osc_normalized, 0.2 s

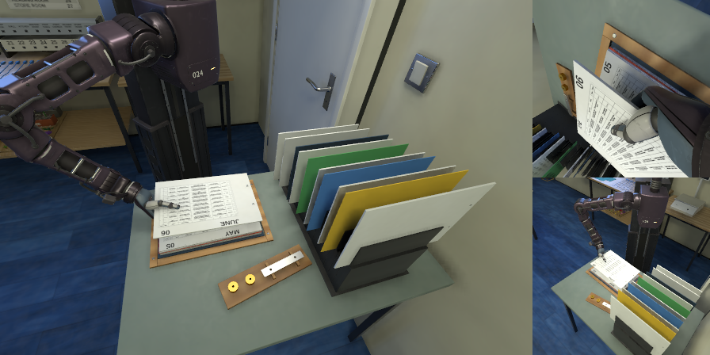R 257 -288 82, 81 58 11, 20 -9 -98, 0, tips 12 33 104, 17 46 106, 3 45 105, -10 42 102, -23 42 91. Base. Camera 703 -518 660, -39 61 -70, 81 59 6

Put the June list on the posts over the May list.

[-0.034, -0.045, -0.050, -0.062, 0.125, -0.013, 1.00, 0.000, -0.066, 0.025, 0.002, 0.046, 0.018, -0.001, 0.006, 0.006, -0.004, 0.015, 0.008, 0.000, 0.000, 0.000, 0.000, 0.000, 0.000]
